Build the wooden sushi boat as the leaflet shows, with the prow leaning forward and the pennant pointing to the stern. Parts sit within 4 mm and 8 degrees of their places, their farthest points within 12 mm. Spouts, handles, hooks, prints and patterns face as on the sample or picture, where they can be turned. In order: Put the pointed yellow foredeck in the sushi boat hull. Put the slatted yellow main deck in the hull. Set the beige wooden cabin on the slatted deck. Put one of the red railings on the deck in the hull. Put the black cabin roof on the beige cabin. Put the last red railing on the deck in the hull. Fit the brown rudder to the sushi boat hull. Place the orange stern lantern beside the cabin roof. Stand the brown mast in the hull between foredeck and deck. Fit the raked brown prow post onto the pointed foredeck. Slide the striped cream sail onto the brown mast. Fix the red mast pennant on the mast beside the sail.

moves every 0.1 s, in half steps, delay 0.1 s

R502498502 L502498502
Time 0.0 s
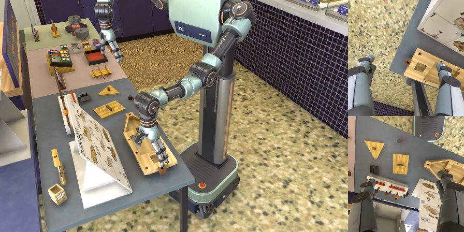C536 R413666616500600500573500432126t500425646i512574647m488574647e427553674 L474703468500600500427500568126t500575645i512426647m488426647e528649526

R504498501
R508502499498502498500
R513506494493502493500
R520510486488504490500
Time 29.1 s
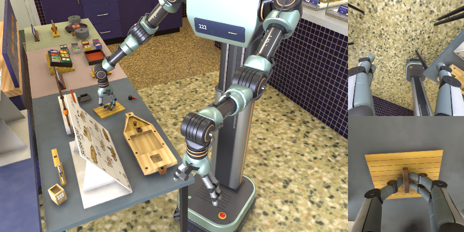C536 R398747616503600502578496562010t500486645i512513647m488513647e458638622 L514679402500600500419500559126t500575645i512426647m488426647e561625467

Rt500499500i500495500m500500499
Rt500501500i500499500m500498500
Rt500510496i500493497m500492497
Rt500520491i500488494m500485494
Rt500525486i500483491m500481491
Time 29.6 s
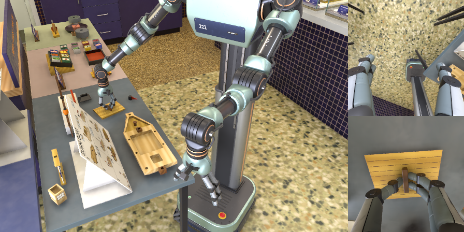C536 R398747616503600502578496562006t500488645i512511646m488511646e458638622 L514679402500600500419500559126t500575645i512426647m488426647e561625467

Rt500523487
R502496500t500523487i500482491m500481491
Ri500482492
Rt500522488
Lt500496500i500504500m500504500
R502488502 Lt500488500i500512500m500512500
R502476502 Lt500488500i500512500m500512500
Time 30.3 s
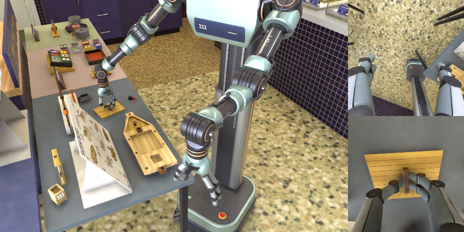C536 R398747616503600502578496562005t500489645i512511646m488511646e458638623 L514679402500600500419500559123t500571646i512431647m488431647e561625467

R504458499500494502500 Lt500490500i500511500m500511500
R507444495500484500500 Lt500493500i500511500m500511500
R515430485500474500500 Lt500494500i500511500m500511500
R525428471498470500500 Lt500494500i500511500m500511500
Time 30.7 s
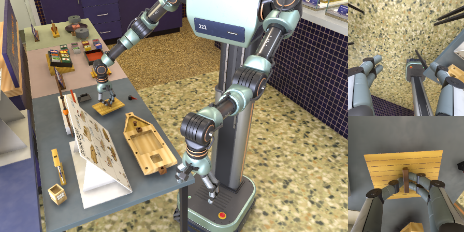C536 R399737614502600503572497570005t500489645i512511646m488511646e458630634 L514679403500600500419500559097t500559646i512445647m488445647e561625467

R540434452500466500500 Lt500494500i500511500m500511500
R549448436500464498500 Lt500493500i500504500m500504500
R559462422500464498500 Lt500492500i500504500m500504500
R562476415500468500500 Lt500492500i500504500m500504500
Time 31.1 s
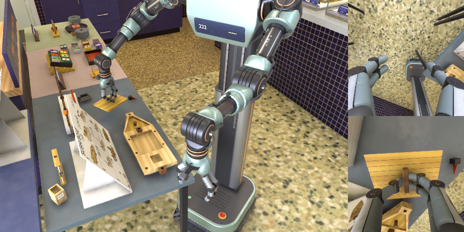C536 R408726602501600503552496585005t500489645i512511646m488511646e458621642 L514679402500600500419500559081t500551646i512453647m488453647e561625467

R565486413500470500500 Lt500501500i500502500m500502500
R565490413500470500500 Lt500493499i500509499m500509499
R565492413498470498500 Lt500497500i500501500m500501500
R563494413500470498500
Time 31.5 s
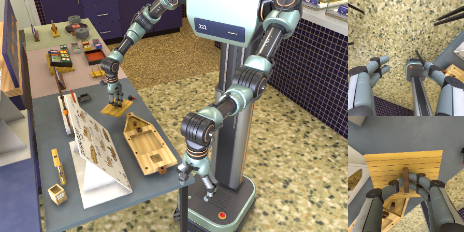C536 R421724584501600504532496595005t500489645i512511646m488511646e464631639 L514679402500600500419500559069t500545646i512459646m488459646e561625467

R565494411500468500500 Lt500498500i500501500m500501500
R564494409500468500500 Lt500499500i500499500m500499500
R565494413500470500500
R567494410500470500500
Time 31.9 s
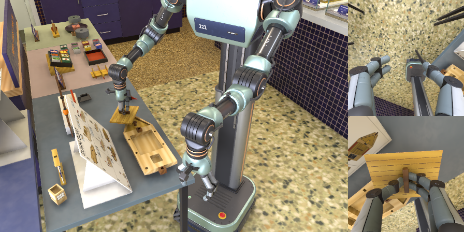C536 R434723565500600504510496599005t500489645i512511646m488511646e476646628 L514679402500600500419500559069t500544646i512458647m488458647e561625467

R565494413500468500500
R565492413498470500500
R563494415500472500500
R563498415500474500500
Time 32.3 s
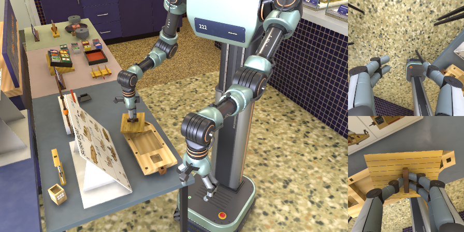C536 R447723547499600504488496599005t500489645i512511646m488511646e492657610 L514679402500600500419500559069t500544646i512458647m488458647e561625467

R562504415500474500500
R559510422500474500500
R547518436500472500500
R533524457500472500500
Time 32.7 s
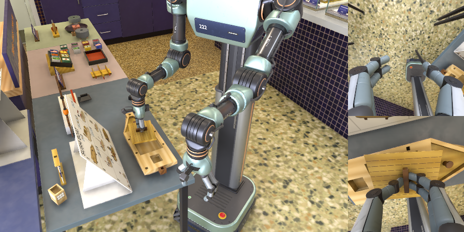C536 R458725530499600504469496595005t500489645i512511646m488511646e506660592 L514679402500600500419500559069t500544646i512458647m488458647e561625467

R518524478500478500500
R509518492498484500500
R502508500
hold
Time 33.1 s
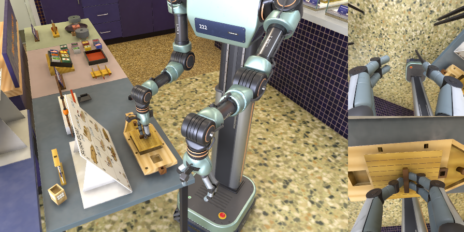C536 R461729527498600504458496591005t500489645i512511646m488511646e508660589 L514679402500600500419500559069t500544646i512458647m488458647e561625467

R502498502500500500500
hold
hold
R500498502
R498500502 L503496504
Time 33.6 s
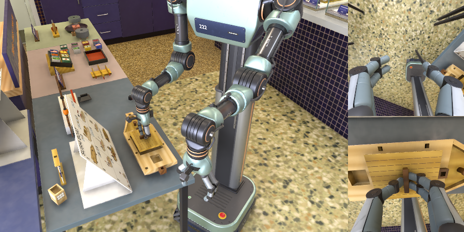C536 R461729527498600504458496591005t500489645i512511646m488511646e508660589 L514679402500600500419500559069t500544646i512458647m488458647e561625467

L503494506
R498498502
hold
Rm500480490
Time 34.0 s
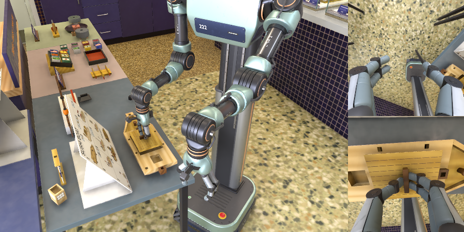C536 R460729527498600504458496591005t500489645i512511646m488511646e508660589 L514679403500600500419500559069t500544646i512458647m488458647e561625467

hold
R502500502
R502504502
R504506501502498500500
R504508501502498502500
R504508501
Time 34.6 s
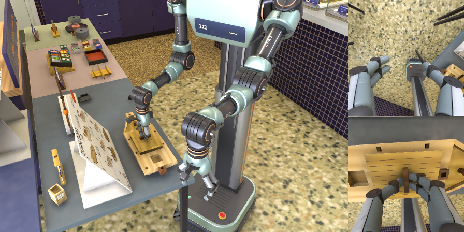C536 R461731527498600505457495590005t500489645i512511646m488511646e508660588 L514679403500600500419500559069t500544646i512458647m488458647e561625467

R503510504
R502510502502500500500
R502510502
R502508502
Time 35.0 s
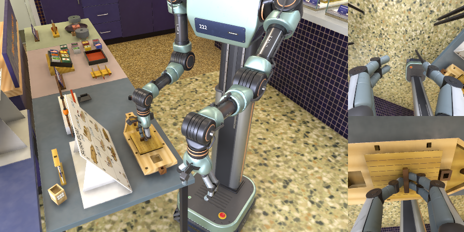C536 R461733527498600506457494590005t500489645i512511646m488511646e508660587 L514679403500600500419500559069t500544646i512458647m488458647e561625467

R500510502
R500510502
R500510502
R500508502
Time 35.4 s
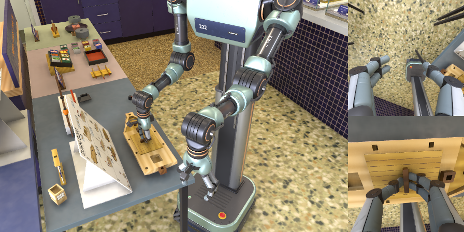C536 R461736527498600506457494590005t500489645i512511646m488511646e508660587 L514679403500600500419500559069t500544646i512458647m488458647e561625467

R500508502
R502508502
R502506502
R502504500
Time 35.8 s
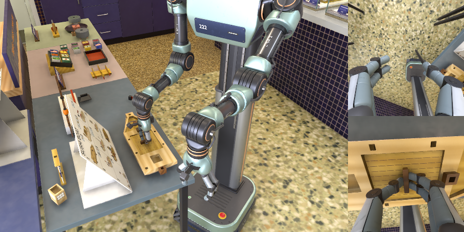C536 R461738527498600506457494590005t500489645i512511646m488511646e507660587 L514679403500600500419500559069t500544646i512458647m488458647e561625467

hold
hold
hold
R500498502
hold
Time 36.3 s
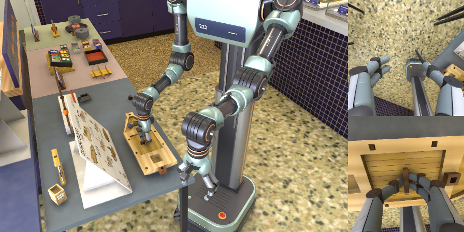C536 R461738527498600506457494590005t500489645i512511646m488511646e507660587 L514679403500600500419500559069t500544646i512458647m488458647e561625467

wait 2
Rt500519491i500485493m500482492
Rt500508497i500493498m500492497
Rt500499500i500501500m500501500
Rt500498500i500502500m500502500
Rt500497500i500503500m500503500
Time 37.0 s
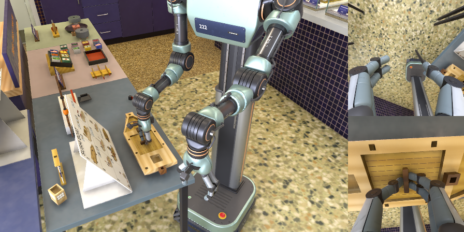C536 R461738527498600506457494590009t500486645i512513647m488513647e507660587 L514679403500600500419500559069t500544646i512458647m488458647e561625467

Rt500497500i500504500m500504500
Rt500493500i500506500m500506500
Rt500492500
Rt500492500
Rt500493501m500502500
